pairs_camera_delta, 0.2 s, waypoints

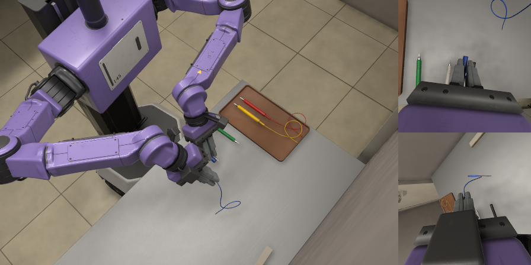R 33 119 978, 67 42 61, -69 65 31, 5. L 31 64 1122, 27 79 55, -71 55 -44, 11. Camera 1120, -6 -45 -89

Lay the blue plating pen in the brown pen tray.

R: position x=+22 y=-35 z=+17 rotation rx=+0.0 ry=+0.1 rz=-0.1 grip=-5 | L: position x=+8 y=-34 z=-34 rotation rx=-6.1 ry=-3.9 rz=+9.1 grip=-11
